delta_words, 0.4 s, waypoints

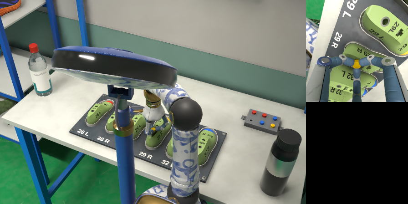R 8 1071 1062, 1 100 -1, 43 0 90, 14, tips 0 -15 131, 12 7 131, -14 7 131. Base. Camera 1156, 0 65 76, 100 -1 0

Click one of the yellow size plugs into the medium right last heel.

R down 6 tipaway 0 close 14t500507496i490495493m510494493
